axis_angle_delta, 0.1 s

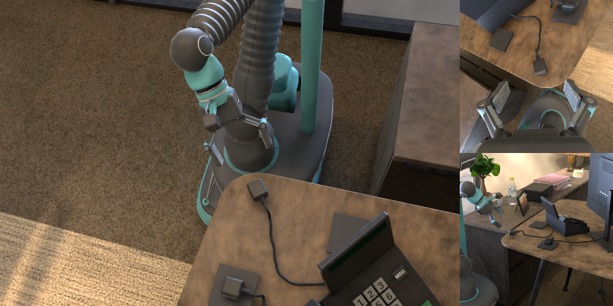R 285 94 101, 46 48 -75, 46 -85 -26, 96. Camera 644 286 910, -39 -24 -89, -28 95 -14

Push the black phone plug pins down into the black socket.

position: 0.3 -0.1 -1.6; rotation: -0.56 -0.58 0.59 16.2
